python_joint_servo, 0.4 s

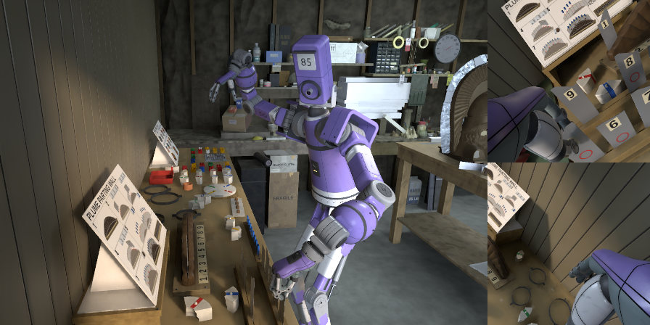R joints 130 79 -48 110 -84 115 -149, 333 -371 545, 1 0 -100, 100 0 1, 96, tips 15 -12 123, 21 106 124, 4 106 125, -13 107 122. L joints 46 57 -10 61 83 -58 -43, 524 519 113, 8 -2 -100, -95 29 -8, 0, tips 15 -40 125, 23 -53 125, 6 -52 125, -10 -40 66. Torso joints 480. Base. Camera 986 1230 737, -41 -87 -28, -90 43 1
right.servo_j([2.276, 1.386, -0.841, 1.919, -1.459, 2.005, -2.599])
right.gripper.move(0.096)
right.move_thumb(0.015, -0.012, 0.123)
right.move_index(0.021, 0.106, 0.124)
right.move_middle(0.004, 0.106, 0.125)
right.move_ring(-0.013, 0.107, 0.122)
left.servo_j([0.796, 1.003, -0.182, 1.068, 1.443, -1.020, -0.755])
left.gripper.move(0.000)
left.move_thumb(0.015, -0.040, 0.125)
left.move_index(0.023, -0.053, 0.125)
left.move_middle(0.006, -0.052, 0.125)
left.move_ring(-0.010, -0.040, 0.066)
torso.move(0.480)
base.move(0.000, 0.000, 0.000)

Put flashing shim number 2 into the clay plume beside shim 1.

left.servo_j([0.831, 1.071, -0.170, 1.162, 1.439, -1.099, -0.654])
left.move_thumb(0.018, -0.066, 0.113)
left.move_index(0.021, -0.044, 0.121)
left.move_middle(0.005, -0.040, 0.119)
left.move_ring(-0.010, -0.040, 0.061)
